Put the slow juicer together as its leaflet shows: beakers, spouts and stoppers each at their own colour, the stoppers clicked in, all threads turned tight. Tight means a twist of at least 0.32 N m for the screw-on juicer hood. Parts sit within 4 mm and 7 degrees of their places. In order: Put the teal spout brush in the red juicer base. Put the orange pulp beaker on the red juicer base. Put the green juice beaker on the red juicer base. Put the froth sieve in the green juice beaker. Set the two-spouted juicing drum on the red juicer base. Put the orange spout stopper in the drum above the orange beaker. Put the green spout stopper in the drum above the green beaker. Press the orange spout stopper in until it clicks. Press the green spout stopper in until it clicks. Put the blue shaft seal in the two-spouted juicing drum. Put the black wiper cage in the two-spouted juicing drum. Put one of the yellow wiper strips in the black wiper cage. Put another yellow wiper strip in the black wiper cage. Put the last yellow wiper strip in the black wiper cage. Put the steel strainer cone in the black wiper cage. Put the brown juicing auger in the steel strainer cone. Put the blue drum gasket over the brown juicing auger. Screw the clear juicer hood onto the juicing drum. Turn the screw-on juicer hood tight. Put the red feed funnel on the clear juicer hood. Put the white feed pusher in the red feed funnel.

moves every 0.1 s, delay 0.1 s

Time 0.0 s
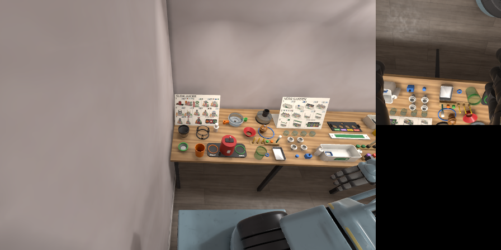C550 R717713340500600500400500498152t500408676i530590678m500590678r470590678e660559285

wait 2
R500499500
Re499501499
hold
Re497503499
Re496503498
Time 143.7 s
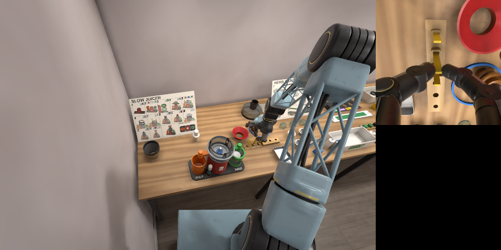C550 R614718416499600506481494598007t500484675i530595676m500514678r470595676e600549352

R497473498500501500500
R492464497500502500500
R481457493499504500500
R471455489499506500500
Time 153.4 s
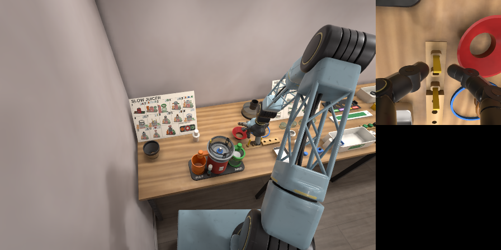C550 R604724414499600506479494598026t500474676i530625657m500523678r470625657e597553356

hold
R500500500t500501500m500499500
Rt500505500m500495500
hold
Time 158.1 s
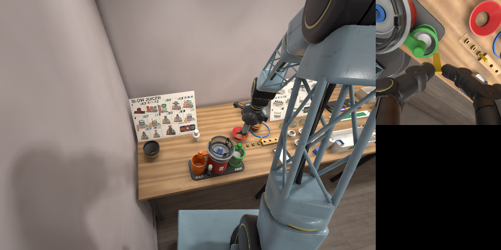C550 R578671388503600504569495572007t500483675i530595676m500514678r470598675e559511312

R465477469499527500500
R463480467500526500500
R462483465500524500500
R465491467499520500500
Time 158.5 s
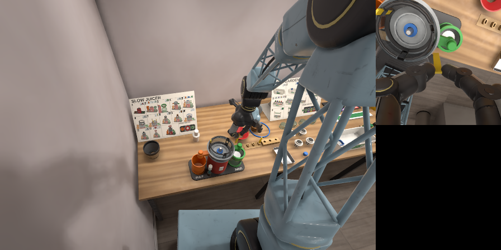C550 R563662374505600503592494538007t500483675i530595676m500514678r470598675e552505294

R470501472499515500500
R480509483499508500500
R490512492
R497509498
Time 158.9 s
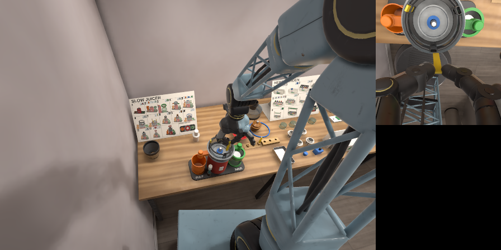C550 R552663364506600502598494521007t500483675i530595676m500514678r470598675e550504290

R500504500
hold
hold
R500503501500500499500
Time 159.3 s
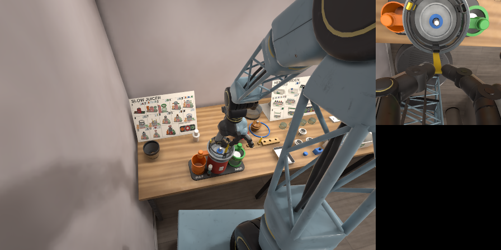C550 R551664364505600501598494521007t500483675i530595676m500514678r470598675e550504291

R500505501
R499506501500500499500
R500505501501499499500
hold
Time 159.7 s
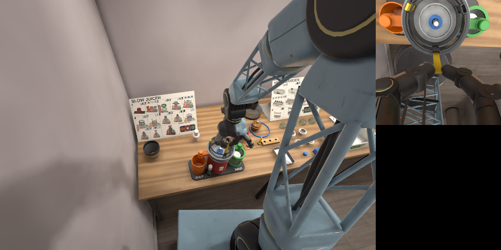C550 R551667364507600501598493521007t500483675i530595676m500514678r470598675e549505294

R500501500500500499500
hold
hold
hold
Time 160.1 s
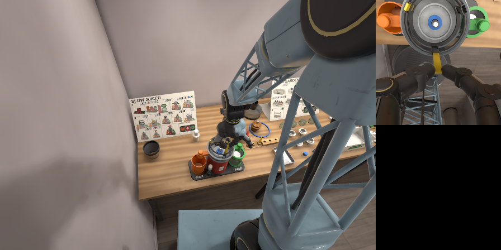C550 R551667364508600502597492521007t500483675i530595676m500514678r470598675e548505294

hold
R501502499
R501504498
R500506499
R500505500
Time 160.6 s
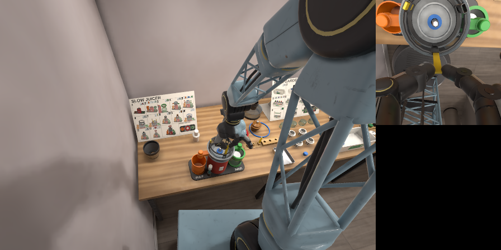C550 R551669364508600502597492521007t500483675i530595676m500514678r470598675e548505295

R500503500
hold
hold
hold
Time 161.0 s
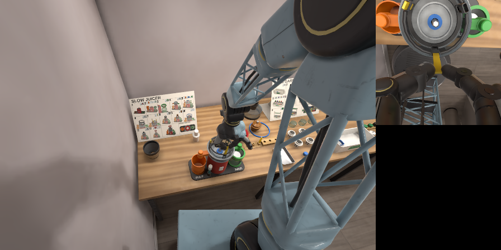C550 R551669364508600502597492521007t500483675i530595676m500514678r470598675e548506296

R500507500
R500514500
R500518501
R500518501
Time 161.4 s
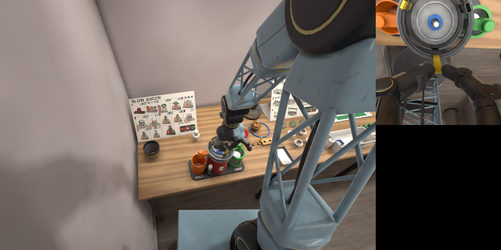C550 R551674364508600501597492521007t500483675i530595676m500514678r470598675e546507301

R500516499
R500513500
R500511500
R500509500
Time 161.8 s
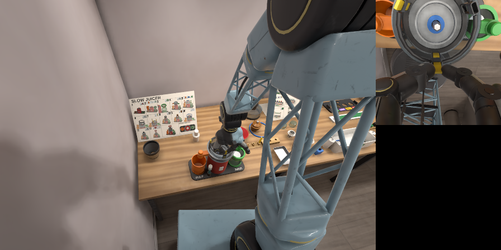C550 R551681364508600502597492521007t500483675i530595676m500514678r470598675e545510307

R500505499
hold
hold
hold
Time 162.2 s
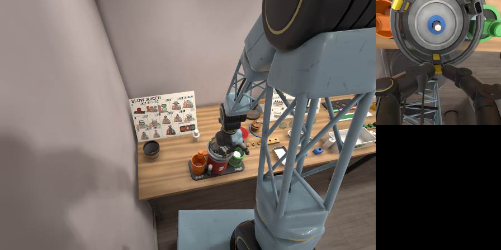C550 R551682364508600502597492521007t500484675i530595676m500514678r470598675e544510309

Rt500505498m500492497r500499500
R500501500500501500500t500502499m500497499
Rt500499500m500501500r500501500
Rr500501500
Rt500498500
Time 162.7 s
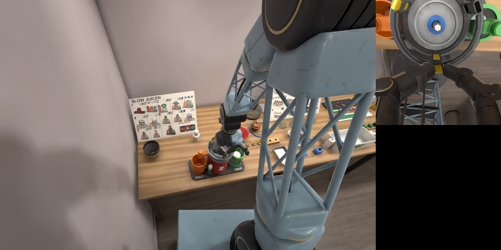C550 R551682364508600502598492521009t500483675i530595676m500516678r470599675e544510309

Rm500500499
Rt500496500m500503499
R500500500t500491501i500510495m500508500r500508495
Rt500489501i500517491m500508500r500514491
R500498500t500488502i500517490m500505501r500520487
R500490500t500490501i500516489r500516489
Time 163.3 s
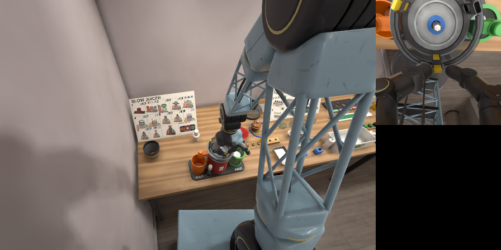C550 R551682364508600502598492521023t500476675i530607670m500523678r470608670e544510308

R503482502t500496501i500513490r500512491
R515482510500506501500t500502500i500510493r500506495
R528488521500513501500t500504500i500506495r500505496e514500504
R540497530500519501500t500504500i500503497
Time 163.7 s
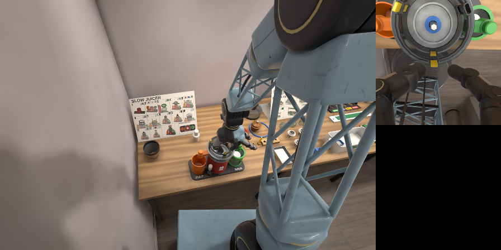C550 R556675367507600502599493514029t500471676i530623659m500524678r470622659e549509305

R546503534500523501500
R546507534501526501500i500503497
R545509532501527500500i500503497
R542510530501527500500i500503497
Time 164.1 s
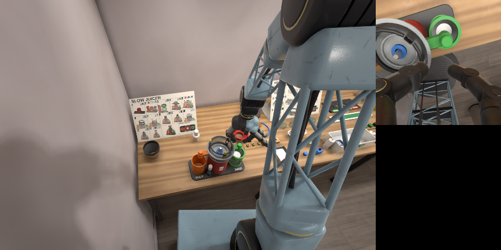C550 R574677381505600499598495479027t500474676i530620662m500524678r470624657e553514319

R540512529501527500500
R539515529501527500500i500506495
R538517527501526500500
R537519527501526500500i500507493
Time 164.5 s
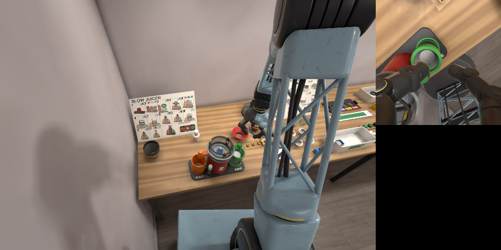C550 R592683394504600497581495441026t500474676i530620661m500524678r470625657e557524334

R537522527500527500500i500503497
R538525528500527500500i500502498
R539527529500526500500
R540530528500525499500i500504496
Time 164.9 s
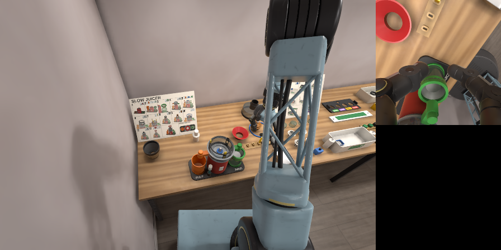C550 R608693406502600495551495414026t500474676i530622660m500524678r470625657e562538351

R538533527501523499500
R529534522501517499500
R521532515501511499500i500503497
R510525508501506499500i500503497
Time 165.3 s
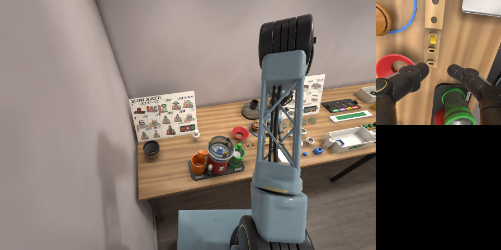C550 R622707417501600494523494403026t500474676i530622660m500524678r470625657e568555365

R503517503
R501508500
Ri500503497
hold
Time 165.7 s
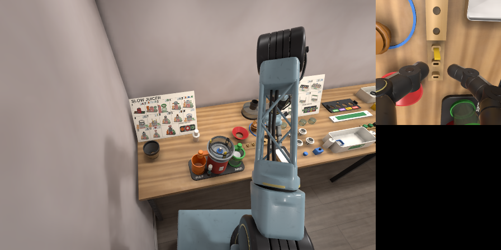C550 R624714418501600494519494402026t500474676i530621661m500524678r470625657e569558367

hold
R499508499i500503497e506503501
R499516499e508508504
R500521500i500503497e507513507
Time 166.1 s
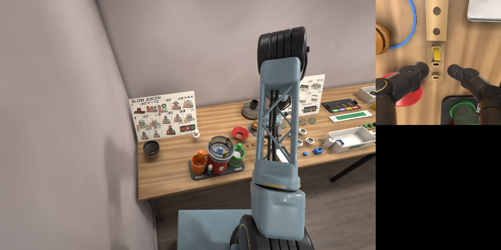C550 R624716418501600494519494402026t500474676i530619662m500524678r470625657e571559368

R499522500i500503497e505514508
R500517499i500503497e504511506
R500511499i500503497e503507504
R500505500e502504502
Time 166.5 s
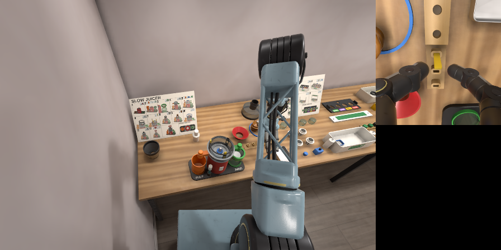C550 R624724418501600494519494402026t500474676i530617664m500524678r470625657e573564370

R499502500500499501500i500505496e501502501
R500500500
R500499500500500500500
Rt500502500i500506494m500498500
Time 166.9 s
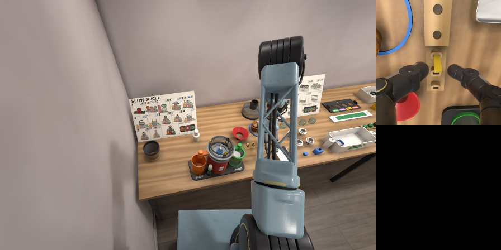C550 R624725418501600494520494402026t500474676i530619662m500524678r470625657e573565371

R500500500t500505500m500494500
R502500500500501500500t500505500
Rt500505500m500494500
Rt500505500m500494500
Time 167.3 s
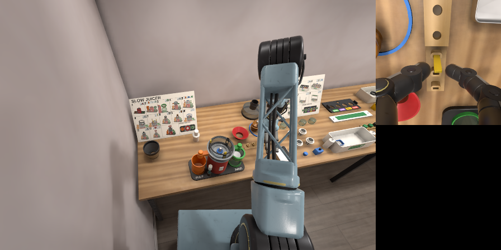C550 R624725418501600494519494402017t500478676i530619662m500519678r470625657e573565371

Rt500505500m500494500
Rt500505500m500494500
Rt500501500m500498500
Rt500503498i500505496m500494497r500499501
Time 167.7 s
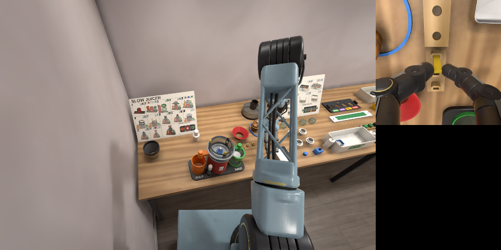C550 R624725418501600494519494402009t500482676i530619662m500514679r470625657e573565371

Rt500506497i500501499m500490495r500495504
Rt500508496i500496503m500488494r500493506
Ri500492506r500493506
Ri500493505r500492506
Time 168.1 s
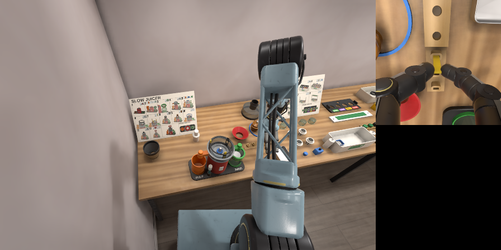C550 R624725418501600494519494402007t500483675i530615665m500513678r470619661e573565371

Rt500507498i500497502r500492506
Ri500499500r500492506
Rr500492505
Rr500493505
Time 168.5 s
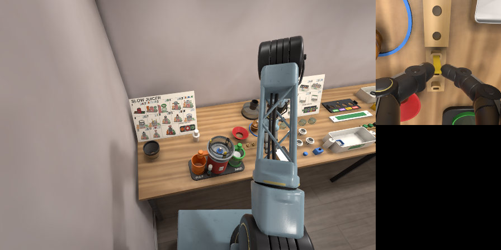C550 R624725418501600494519494402007t500483676i530605672m500513678r470611668e573565371

hold
Ri500505497r500496502
Rm500489496r500502499
hold
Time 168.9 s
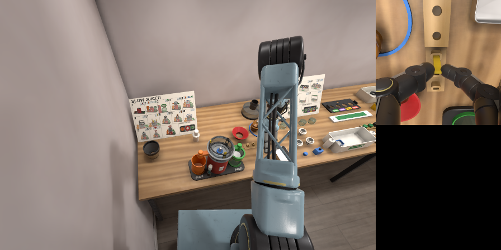C550 R624725418501600494519494402007t500483676i530604673m500513678r470604673e573565371

Rr500499500
Rr500499500
hold
Rr500496502
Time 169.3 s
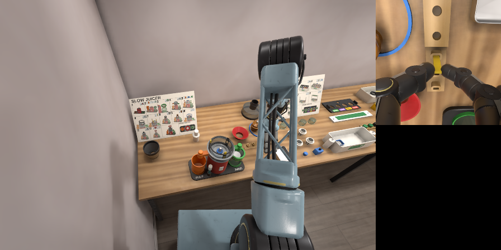C550 R624725418501600494519494402007t500483676i530608671m500513678r470605672e573565371

hold
R500499500r500494503
R500494500
R500489500500499500500r500496501
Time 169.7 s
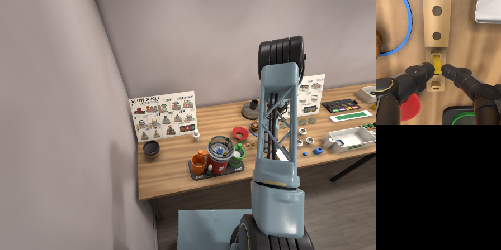C550 R624724418501600494519494402007t500483676i530608671m500513678r470599674e573564370

R500486500
R500485500r500496501
R500484500
R499482499
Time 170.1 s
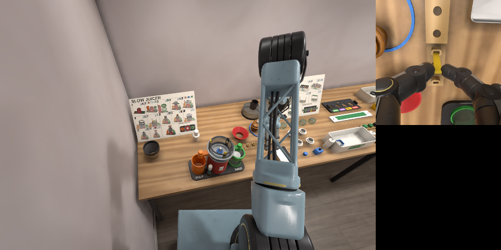C550 R624717418501600494520494402007t500483676i530608671m500513678r470595676e571560368

R495475497500498500500
R489467495500497500500
R478461490500494500500
R468459485500492500500
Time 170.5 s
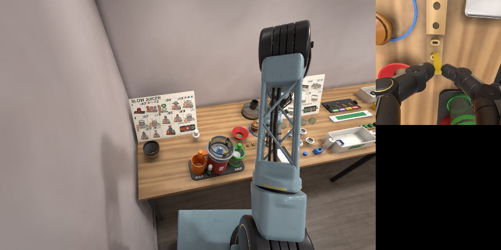C550 R619704416501600495525495403007t500483676i530608671m500513678r470594676e566549361

R463458483499491500500
R462457483499490500500
R461459482499488500500
R460460481499488500500
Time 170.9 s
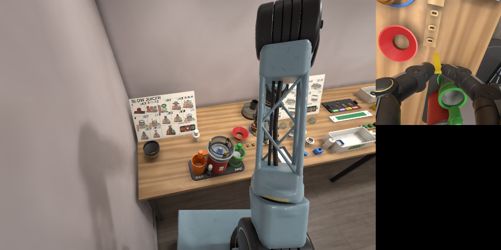C550 R603686408502600496539495408007t500483676i530608671m500513678r470594676e555533346

R459462481499488501500e483468460
R457464481499488501500e485470459
R455467480499489500500e484474459
R453470479499489500500
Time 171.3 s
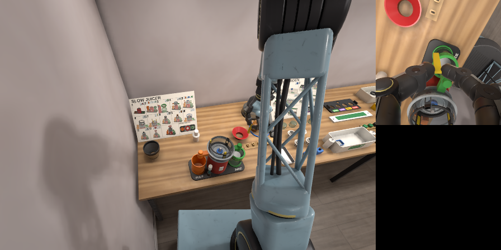C550 R585670399503600496555495416007t500483676i530608671m500513678r470594676e547519328

R451474479499490500500
R452478479499491500500
R456488480499493500500
R463498483499495501500
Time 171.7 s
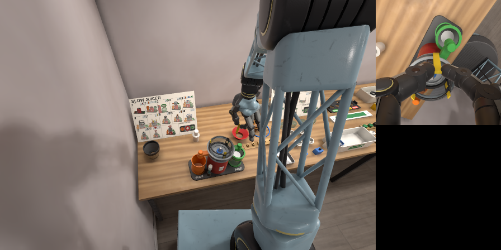C550 R565661390504600497565495425007t500483676i530608671m500513678r470594676e543512312

R478507491499497501500
R491511497
R497509499
hold
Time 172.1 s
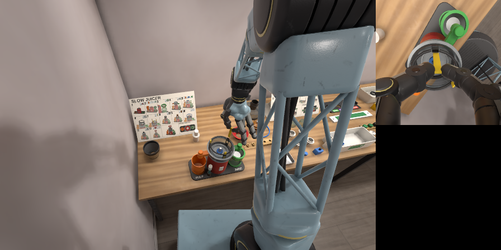C550 R559665387504600496568494426007t500483676i530608671m500513678r470594676e541512311

hold
hold
R501502501
R501505502499500500500
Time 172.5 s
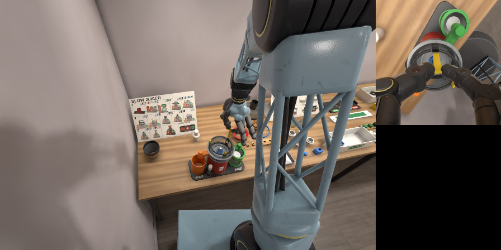C550 R559665387504600496568495426007t500483676i530608671m500513678r470594676e541512312

R501506502499501499500
R501505502
R500503501
hold
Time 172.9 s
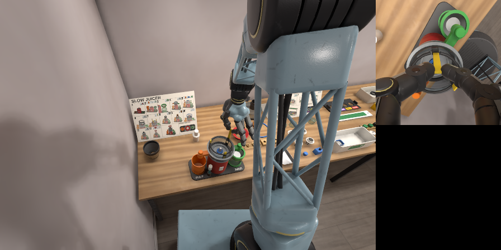C550 R559667388504600495567493426007t500483676i530608671m500513678r470594676e540513314

hold
hold
R500500499
R500501499
R499502499
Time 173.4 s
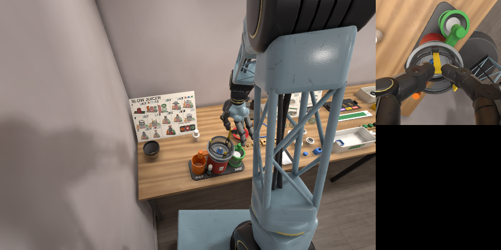C550 R559667388504600495567493426007t500483676i530608671m500513678r470594676e540513314

R499504499
R499505499
R500505499
hold
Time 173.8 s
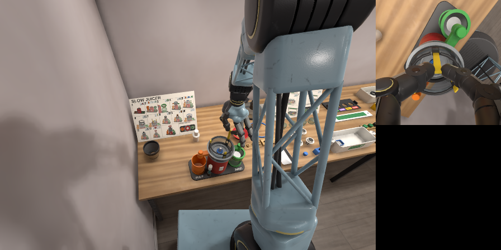C550 R559669387504600495567493426007t500483676i530608671m500513678r470594676e539514315

R500501500
hold
hold
R501507500
R501514500
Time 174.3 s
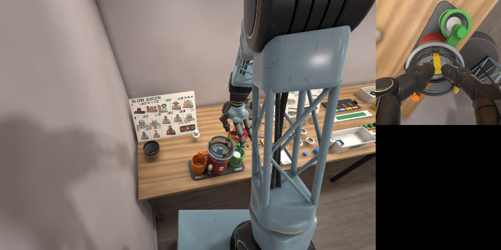C550 R559670388504600495567493426007t500483676i530608671m500513678r470594676e539514317

R500518500
R500519500
R500516499
R500513500
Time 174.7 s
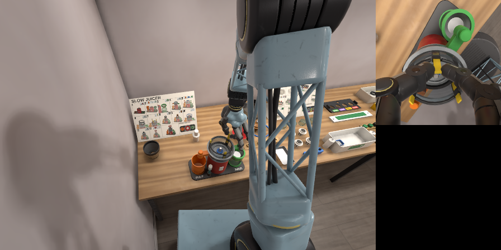C550 R559678387504600495567493426007t500483676i530608671m500513678r470594676e538518322

R500510500
R500509500
R500505500
hold
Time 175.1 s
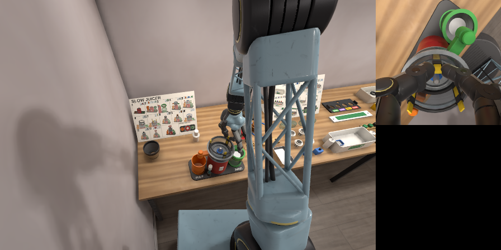C550 R559682387504600495567493426007t500483676i530608671m500513678r470594676e537519325

R500500500
hold
Rt500505498m500491497
Rt500502499m500497499
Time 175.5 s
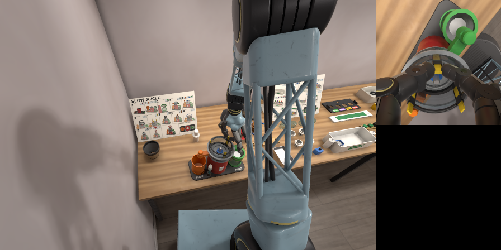C550 R559682387504600495567493426007t500483676i530608671m500514678r470594676e537519325

R500500500500501500500t500499500m500500499
Rm500501500
Rt500499500
Rt500498500m500501500
Rt500496500i500502499m500503500r500504498
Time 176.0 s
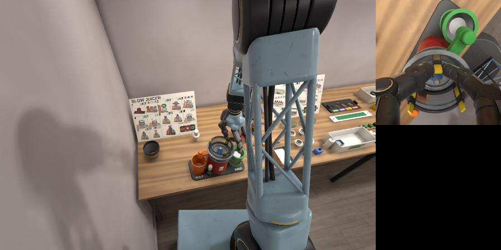C550 R559682387504600495566493425010t500482676i530608671m500516678r470594676e537519325

Rt500492500i500507495m500508499r500512494
Rt500487500m500510500r500516491
Rt500483500i500513490m500511500r500520488
R500498500t500480499i500509492m500511500
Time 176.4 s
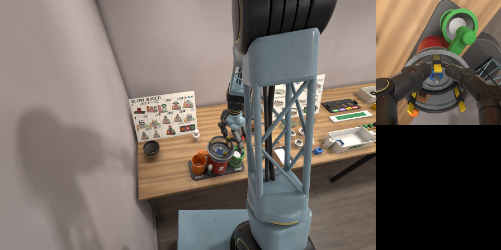C550 R559682387504600495566493425026t500474675i530613667m500524678r470607669e537519325

R500489500t500483500i500509492m500511500r500510493
R498480500500499500500t500490500i500506495m500512500r500508494
R487481500500498500500t500493501i500505496m500512500r500507495
R473487502500498500500t500493501m500512500
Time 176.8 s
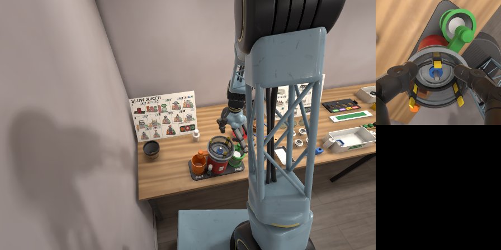C550 R558676388504600495567494426057t500456675i530624658m500537678r470622659e537516320

R464495504500498500500t500490500m500512500
R462499504500498500500t500489500m500512500
R462502503500497501500t500488500m500512500r500501499
R461502503500497501500t500488500m500512500
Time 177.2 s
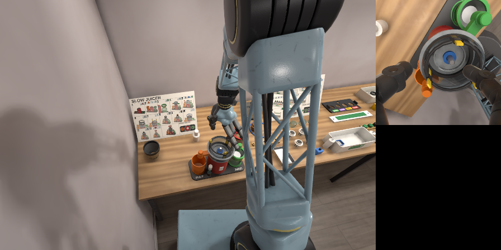C550 R542674389505600495569494428081t500446676i530625657m500551678r470623658e531517318

R460502503500497501500t500488500m500512500r500502498
R460502503500497501500t500487500m500511500
R461503503500497501500t500490500m500509500
R462503504501497501500
